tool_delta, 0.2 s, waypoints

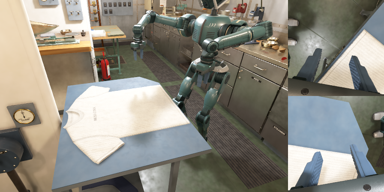R -43 461 1324, 1 100 1, 77 -1 64, 50. L 327 454 879, -1 100 0, -77 0 -64, 50. Base. Camera 1490, 0 52 85, 100 0 0

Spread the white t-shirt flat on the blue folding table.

R500500500500500500500 L500500500 B503473520
